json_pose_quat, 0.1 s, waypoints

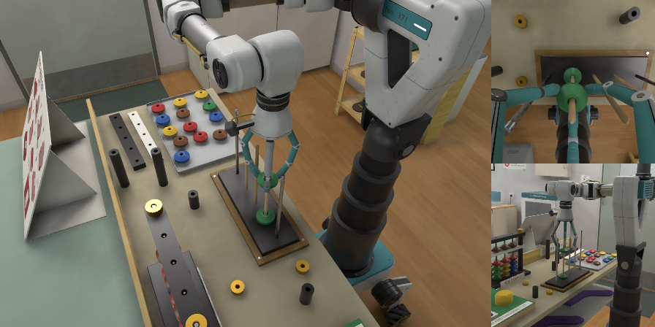R 336 -1 172, 0 0 -100, -50 -87 0, 40, tips 0 -28 199, 22 13 199, -23 13 199. Base. Camera 607 465 765, -30 -63 -71, -91 42 0
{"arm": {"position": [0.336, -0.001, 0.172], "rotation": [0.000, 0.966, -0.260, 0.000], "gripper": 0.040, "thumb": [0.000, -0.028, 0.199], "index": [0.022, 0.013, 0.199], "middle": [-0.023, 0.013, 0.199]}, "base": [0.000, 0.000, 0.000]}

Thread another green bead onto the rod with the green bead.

{"arm": {"position": [0.335, 0.000, 0.113], "rotation": [0.000, 0.966, -0.259, -0.002], "gripper": 0.025, "thumb": [0.000, -0.016, 0.195], "index": [0.004, 0.003, 0.194], "middle": [-0.006, 0.004, 0.194]}, "base": [0.001, 0.000, 0.000]}
